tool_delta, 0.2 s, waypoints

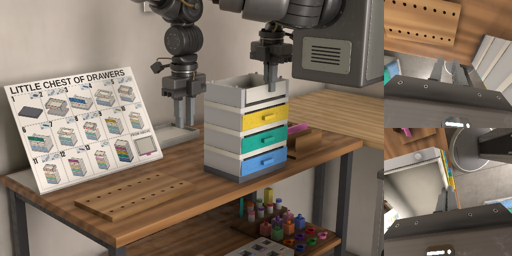R 211 331 1548, 0 100 0, 68 0 -73, 2. L -21 393 1423, 0 100 0, 73 0 69, 24. Camera 1361, 0 28 96, 100 0 0

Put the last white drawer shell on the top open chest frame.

R500500510500500500519 L500500500500500500500
